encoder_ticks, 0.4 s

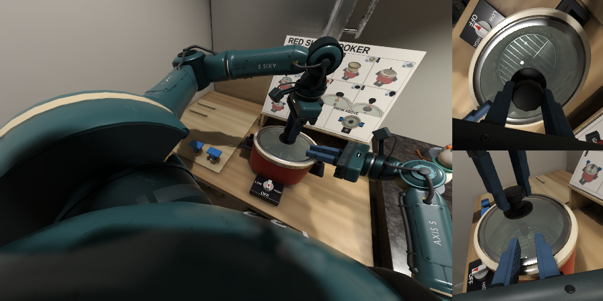R joints 42 4 -36 78 -92 71 -59, 479 124 155, -12 94 -32, 99 13 0, 21. L joints 86 46 -77 103 -90 100 -166, 459 203 189, 0 0 -100, 68 74 0, 37. Torso joints 458. Base. Head 50 49. Camera 79 60 503, 42 51 -75, 77 -64 0
2528,2089,1634,2937,1001,2855,1371,21,3031,2569,1168,3215,1019,3191,157,37,458,0,0,2048,2619,2601

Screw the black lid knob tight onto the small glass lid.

2527,2087,1628,2929,994,2856,1371,20,3030,2569,1170,3212,1022,3191,151,48,457,0,0,2048,2619,2601
